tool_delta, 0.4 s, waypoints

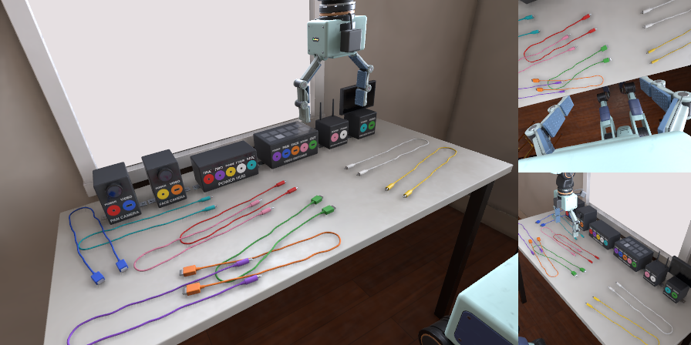R 139 227 625, 0 100 0, 89 0 46, 138. Base. Camera 1303, -5 50 87, 100 10 0

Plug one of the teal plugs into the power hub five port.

R502499501500500500500 B581520500
